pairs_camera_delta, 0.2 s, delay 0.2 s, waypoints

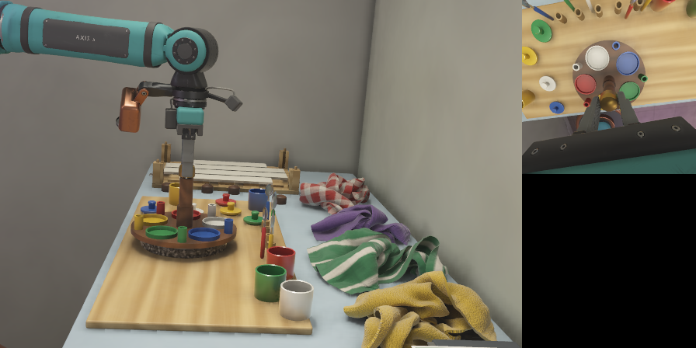R -143 -11 1205, -7 97 22, 16 23 -96, 31. Camera 428, 7 -97 -22

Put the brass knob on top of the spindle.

position x=+0 y=+1 z=+0 rotation rx=+0.4 ry=-4.8 rz=-1.0 grip=+9
